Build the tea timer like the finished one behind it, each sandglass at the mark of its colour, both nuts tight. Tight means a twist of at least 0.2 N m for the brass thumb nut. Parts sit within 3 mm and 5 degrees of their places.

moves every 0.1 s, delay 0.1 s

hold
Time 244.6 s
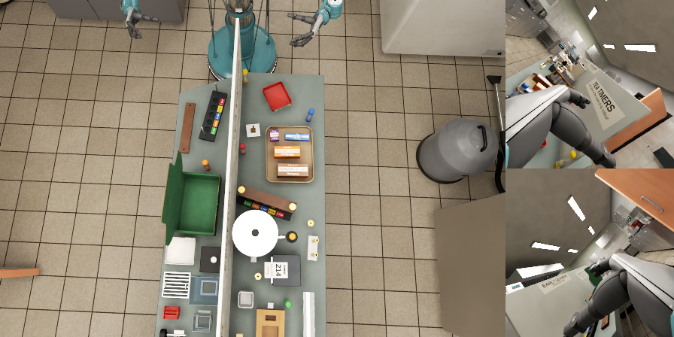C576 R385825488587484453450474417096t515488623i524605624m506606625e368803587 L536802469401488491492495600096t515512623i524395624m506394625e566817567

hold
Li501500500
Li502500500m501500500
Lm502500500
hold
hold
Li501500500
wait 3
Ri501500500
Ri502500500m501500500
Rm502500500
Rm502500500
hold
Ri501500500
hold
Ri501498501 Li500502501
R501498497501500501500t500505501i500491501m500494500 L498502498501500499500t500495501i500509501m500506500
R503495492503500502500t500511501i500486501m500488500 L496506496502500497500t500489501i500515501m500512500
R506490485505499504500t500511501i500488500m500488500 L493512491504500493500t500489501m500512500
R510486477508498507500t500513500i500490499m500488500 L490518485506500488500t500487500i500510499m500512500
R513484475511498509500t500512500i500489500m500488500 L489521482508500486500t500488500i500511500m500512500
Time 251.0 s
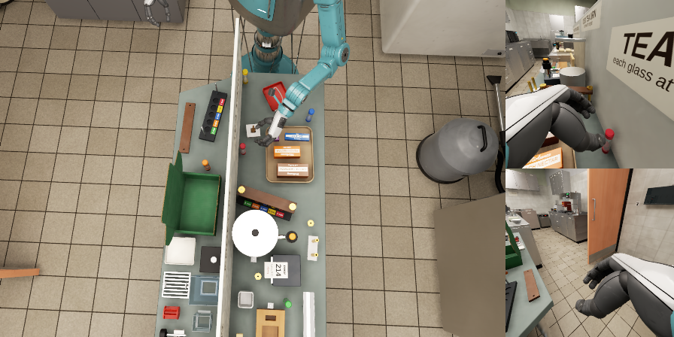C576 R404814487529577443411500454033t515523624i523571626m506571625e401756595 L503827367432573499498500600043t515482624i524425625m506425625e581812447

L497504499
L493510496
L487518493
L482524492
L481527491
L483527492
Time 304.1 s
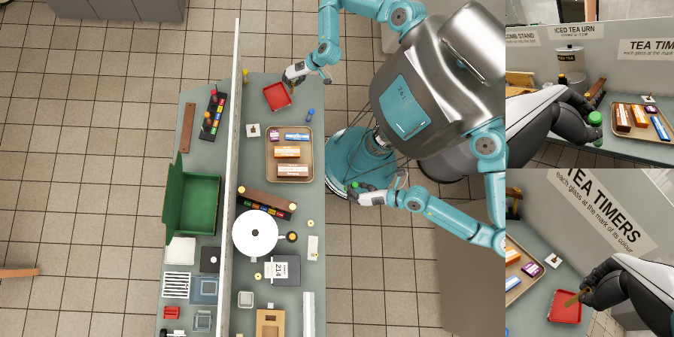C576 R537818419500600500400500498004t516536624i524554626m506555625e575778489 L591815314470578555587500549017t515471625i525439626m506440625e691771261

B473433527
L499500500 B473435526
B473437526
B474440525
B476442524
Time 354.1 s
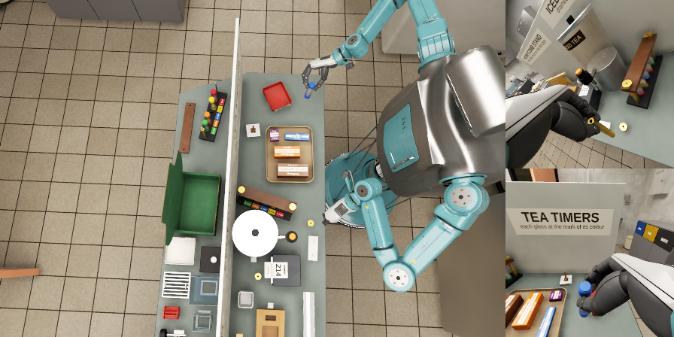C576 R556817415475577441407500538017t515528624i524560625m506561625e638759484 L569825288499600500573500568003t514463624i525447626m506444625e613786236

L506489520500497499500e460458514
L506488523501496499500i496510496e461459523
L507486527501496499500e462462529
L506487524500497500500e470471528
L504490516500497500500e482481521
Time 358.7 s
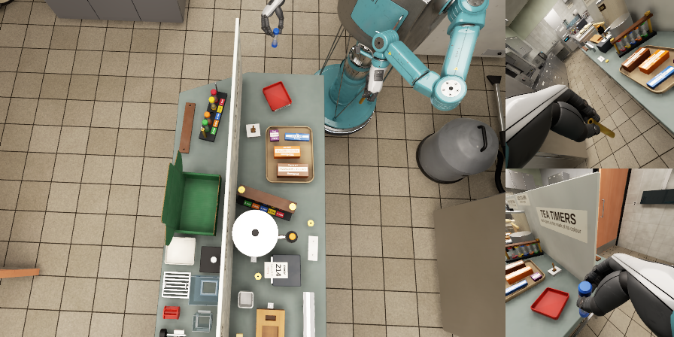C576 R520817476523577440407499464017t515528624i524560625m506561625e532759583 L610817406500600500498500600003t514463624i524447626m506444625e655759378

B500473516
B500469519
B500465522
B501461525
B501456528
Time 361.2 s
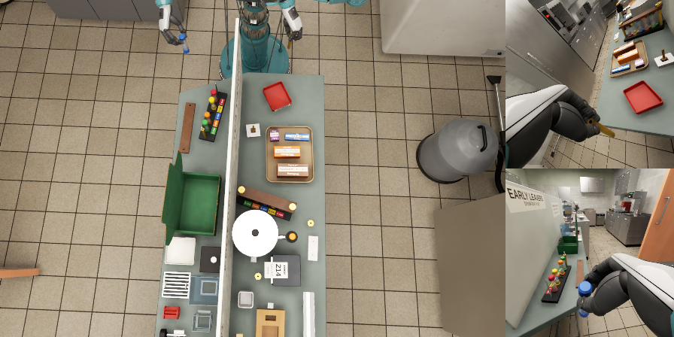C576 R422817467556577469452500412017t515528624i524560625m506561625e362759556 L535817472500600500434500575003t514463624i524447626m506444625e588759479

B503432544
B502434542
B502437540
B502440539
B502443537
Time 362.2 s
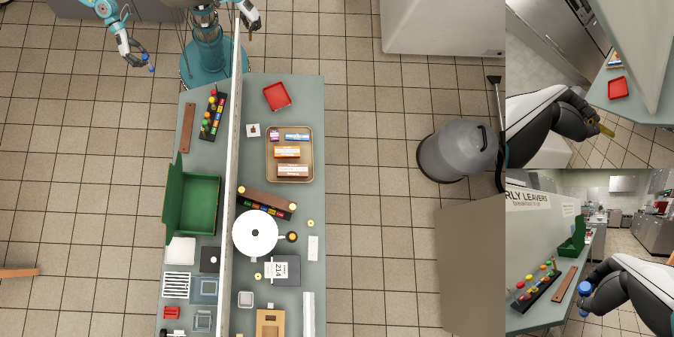C576 R386817443563577487480500402017t515528624i524560625m506561625e303759512 L493817481500600500415500552003t514463624i524447626m506444625e542759503

B500465522
B500469519
B500474517
B500479514
B500484511
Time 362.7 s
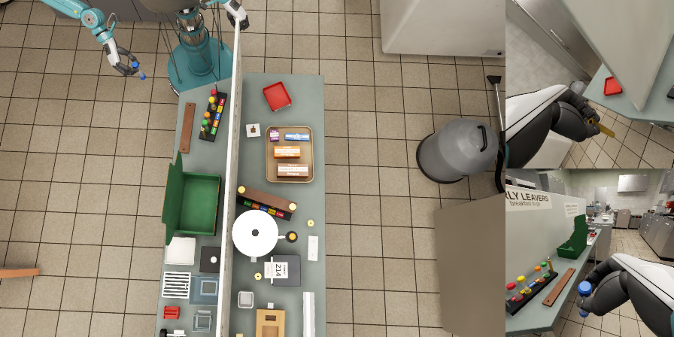C576 R378817435564577492488500401017t515528624i524560625m506561625e290759496 L481817481500600500411500545003t514463624i524447626m506444625e529759507

B500488507
B500493504
B501497502
B503494505
B506484512
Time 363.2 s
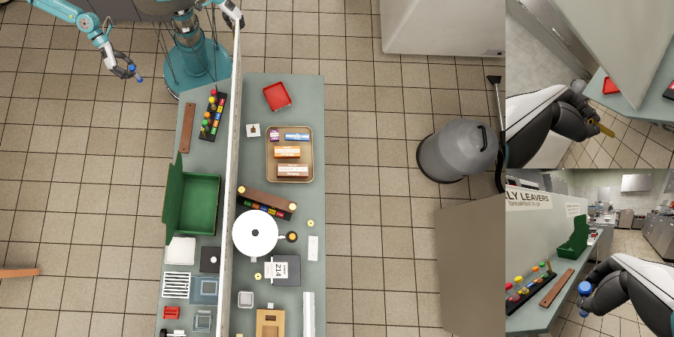C576 R376817432564577493490500400017t515528624i524560625m506561625e286759491 L478817481500600500410500543003t514463624i524447626m506444625e524759508

B510473521
B514464528
B517456535
B520449540
B522444544
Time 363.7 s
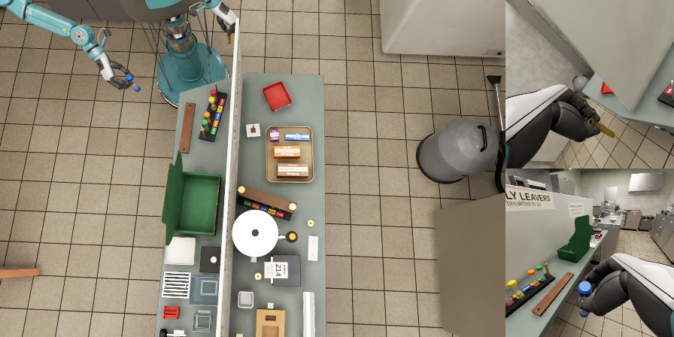C576 R374817419564577499499499400017t515528624i524560625m506561625e279759470 L471817476500600500406500535003t514463624i524447626m506444625e515759507

Lt503486496i498509497m500507497 B524441547
B525439549
B526439549
B525440548
B524443546
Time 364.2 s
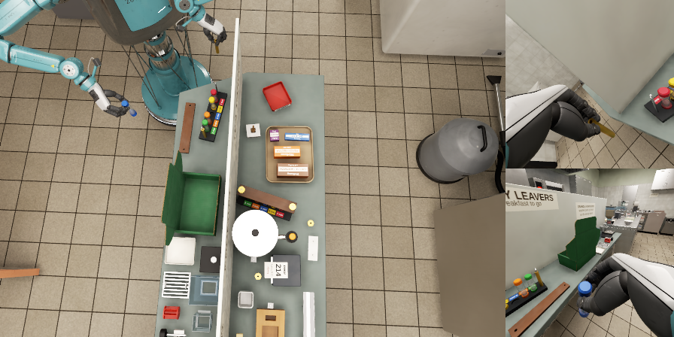C576 R372817390563577510517500401017t515528624i524560625m506561625e270759424 L458817464500600500402500518003t514463625i525447626m506444625e496759503

B522447542
B519453537
B515461532
B512469525
B509478518
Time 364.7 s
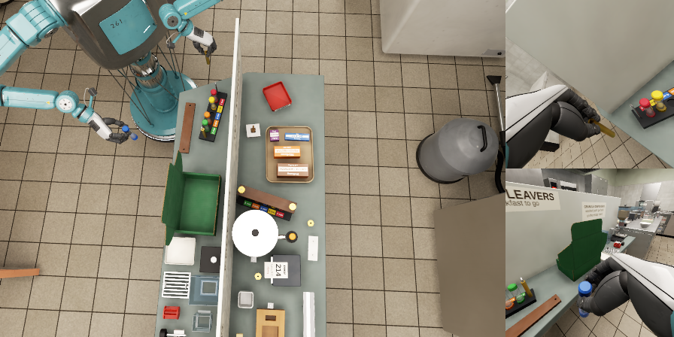C576 R376818365561577520532500405017t515528624i524560625m506561625e269759383 L449817451500600500400500503003t514463625i525447626m506444625e480759496

B505488510
hold
hold
hold
hold
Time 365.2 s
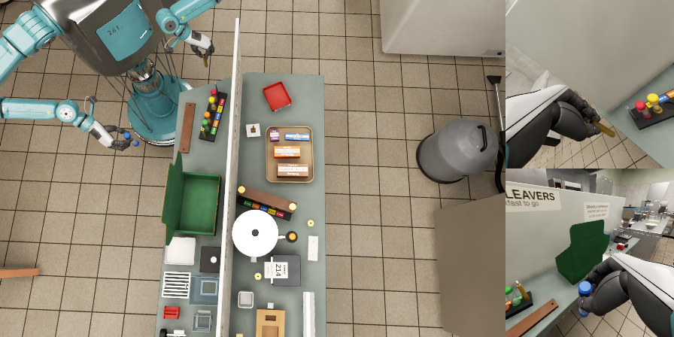C576 R377817361560577522535500406017t515528624i524560625m506561625e270759374 L448817449500600500400500499003t514463625i525447626m506444625e477759494

hold
hold
hold
hold
hold
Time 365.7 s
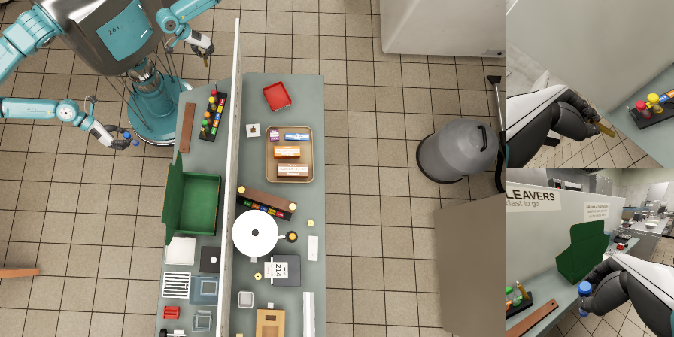C576 R377817361560577522535500406017t515528624i524560625m506561625e270759374 L448817449500600500400500499003t514463625i525447626m506444625e477759494

R502501504500499500500 L502499497500502500500
R506503510500497500500 L504498493500504500500e501489499
R512506519500495501500 L507497487499508499500e502480498
R519508527500492501500 L510496481499512499500e502474498
R526510535500489501500 L513495476498515499500e502474501
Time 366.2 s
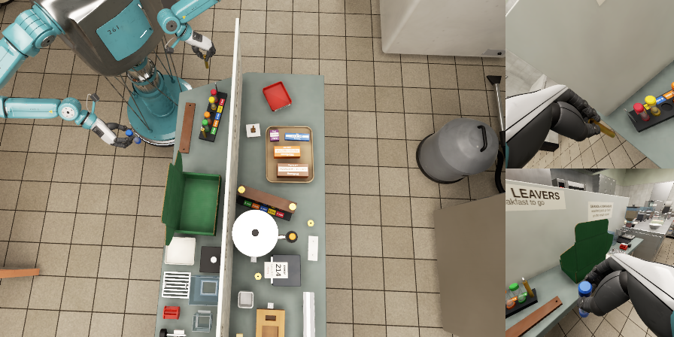C576 R379819365559577524538500408017t515528624i524560625m506561625e271765375 L449817446500600499400500505003t514463625i525447626m506444625e478755493

R530510540500488501500 L515494473498516500500e502481505
R532510543500488501500 L514496475498515500500e502490507
R531509545500488501500 L512499480499513499500e501493504
R528509546500488501500 L508502487499509499500e501497503
R524508547500488501500 L505502492499505500500
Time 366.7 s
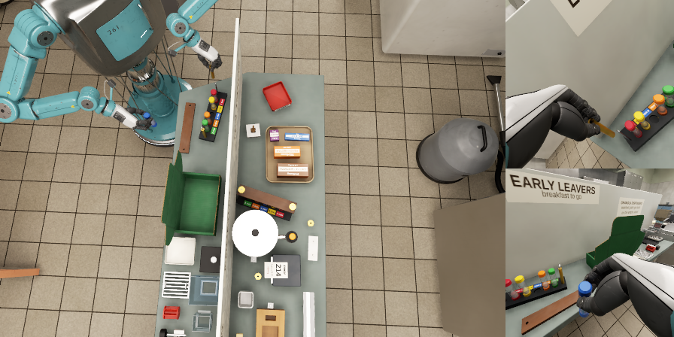C576 R394824386551578535556500417017t515528624i524560625m506561625e283789379 L456815434501600497405502531003t514463625i525447626m506444625e478746495

R521508549500488501500 L502503497
R519509549500489501500 L500503499
R520512544500489501500
R524513536500488501500e532517507
R533513523501488501500e538510499
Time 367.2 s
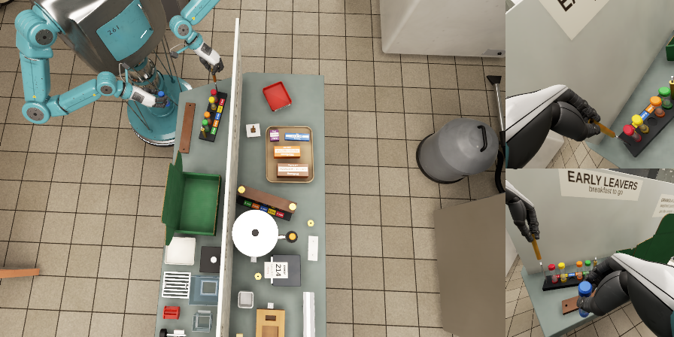C576 R406829411541579545572501431017t515528624i524560625m506561625e298805386 L457817432501600496406502535003t514463625i525447626m506444625e479747495

R540512510501488501500
R547511497500488501500
R551509488500488501500
R553509481500488501500
R552509479500488501500
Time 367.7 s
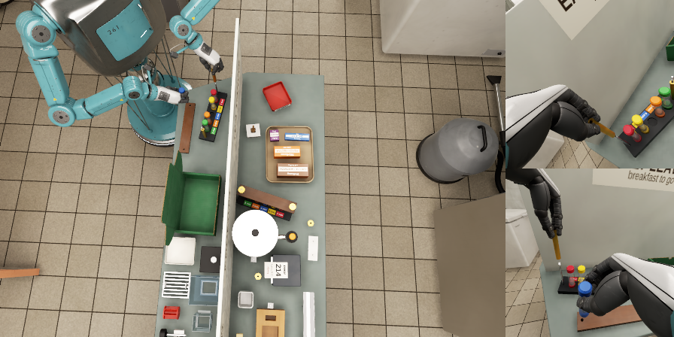C576 R426836415529580553586503448017t515528624i524560625m506561625e322807382 L457817432501600496406502535003t514463625i525447626m506444625e478747495

R548510479500489500500
R541513481500491500500
R530517485500494500500
R520518489500496500500
R510515494
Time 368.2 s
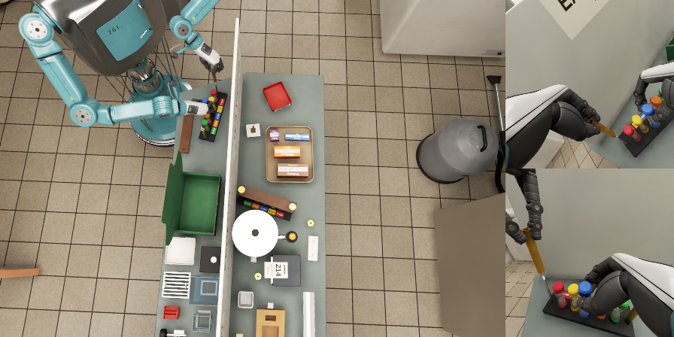C576 R449842406517580557594505465017t515528624i524560625m506561625e345800380 L457817432501600496406502535003t514463625i525447626m506444625e478747495

R503510497
R500506499
R500502500
hold
hold
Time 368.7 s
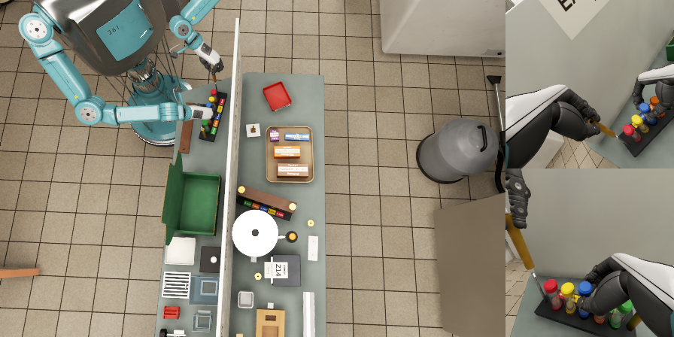C576 R451847405516580557594505467017t515528624i524560625m506561625e348800381 L457817432501600496406502535003t514463625i525447626m506444625e478747495

L500501500
L500504500
L500507501
L500508501
L500508500
L500507500
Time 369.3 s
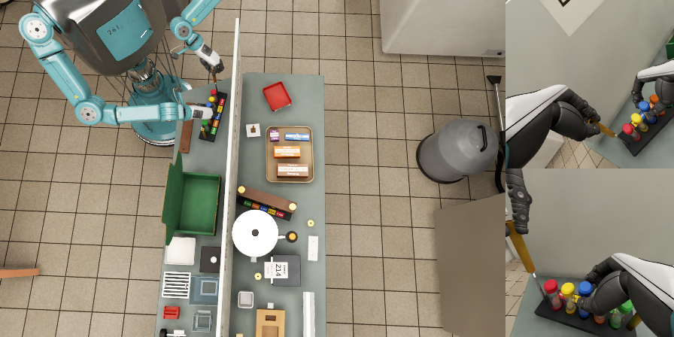C576 R451847405516580557594505467017t515528624i524560625m506561625e348800381 L457819432501600496406502535003t514463625i525447626m506444625e478748495

L500507500
L500507500
L500505500
L500503500
hold
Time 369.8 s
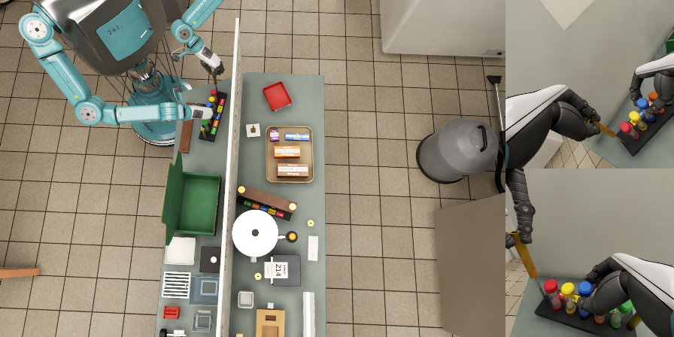C576 R451847405516580557594505467017t515528624i524560625m506561625e348800381 L457823432501600496406502535003t514463625i525447626m506444625e478750495

hold
R500501500 L500503500
R500503500 L500507500
R500506500 L499516500
R501508500 L499522500
R500508500 L500529500e497515495
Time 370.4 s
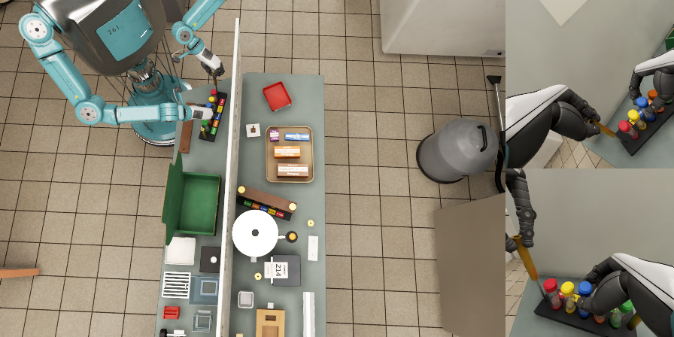C576 R451848405516580557594505467017t515528624i524560625m506561625e348800382 L457826432501600496406502535003t514463625i525447627m506444625e478753494

R500507501 L500533500499500499500e496517494
R500506500 L499534500e495519493
R500504500 L500532500
L500527500
L500520501
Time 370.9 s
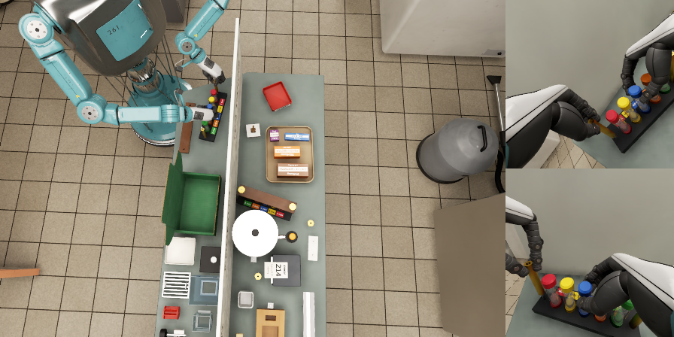C576 R451851405516580557594505467017t515528624i524559625m506561625e349801383 L457843432502600496406503535003t514463625i525447627m506444625e476762491

L500512500
L500506500
L500503500
hold
hold
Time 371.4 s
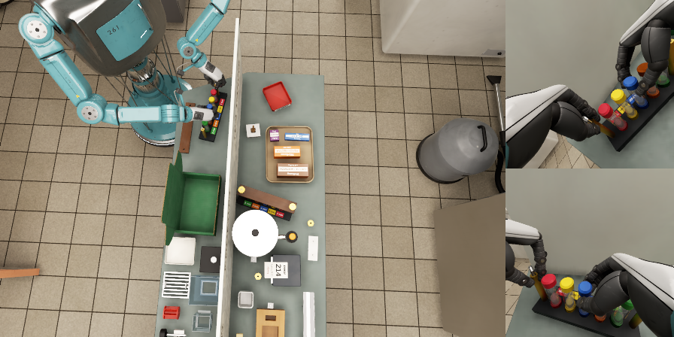C576 R451851405516580557594505467017t515528624i524559625m506561625e349801383 L457849432502600495406503535003t514463625i525447626m506444625e475766491

Rt500507498i499496499m500497499 L500500500t502493498i499505498m500503498
R500500500t499500500i500499500m500499500 Lt500501500i500501500m500501500
Rt500499500i500501500m500501500 Li500499500m500499500
Rt500499500i500502500m500502500 Lt500501500i499498500m500498500
R500500500t500499500i500503500m500503500 Lt500502500i500498500m500497500
Rt500498500i500503500m500503500 Lt500502500i501493501m500497500
Rt500492500i500511500m500509500 Lt501507499i500486499m500492500
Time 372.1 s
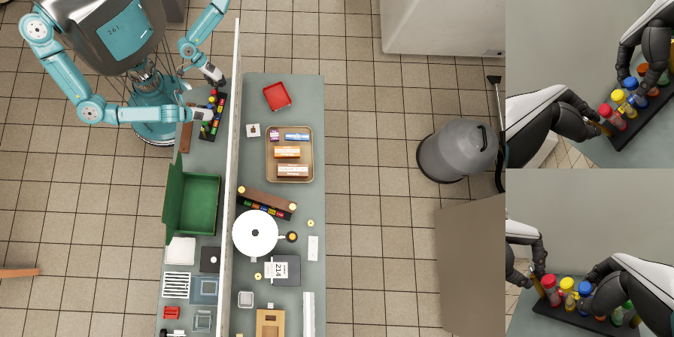C576 R451851405516580557594505467022t515525625i524562626m506563625e349801383 L457849432502600495406503535008t514467625i524447627m506441625e475766491

Rt500494500m500509500 Lt501510499i501482497m500490500
Rt500497500 Lt501506499i498492497m500493500
Li499495499
R500498500t501499500i500503500m500503500 L500498500t500499500
R500494500t501493500i500508500m500508500 L500495500
